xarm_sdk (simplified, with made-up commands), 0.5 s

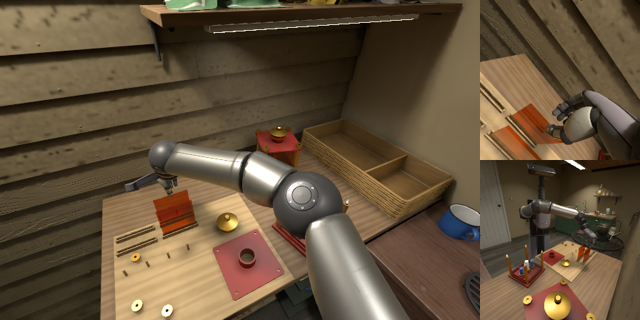R 580 192 149, -1 -1 -100, 91 42 -1, 17, tips 12 25 104, 18 54 106, 4 54 106, -11 55 103. Base. Camera 138 -2 595, 79 -2 -61, -2 -100 0
arm.set_servo_cartesian([579.7, 191.8, 148.8, -179.3, 0.1, 114.8])
arm.set_gripper_position(174)
arm.move_thumb(12.4, 24.8, 104.4)
arm.move_index(17.6, 53.6, 105.7)
arm.move_middle(3.8, 54.3, 105.6)
arm.move_ring(-10.9, 54.7, 102.6)
base.move(0.0, 0.0, 0.0)

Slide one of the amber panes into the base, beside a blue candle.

arm.set_servo_cartesian([579.8, 191.9, 144.6, -179.5, 0.1, 114.8])
arm.set_gripper_position(176)
arm.move_thumb(12.5, 24.7, 104.4)
arm.move_index(17.5, 53.1, 105.7)
arm.move_middle(3.8, 54.4, 105.5)
arm.move_ring(-10.9, 54.8, 102.5)
base.move(0.0, -0.1, 0.0)
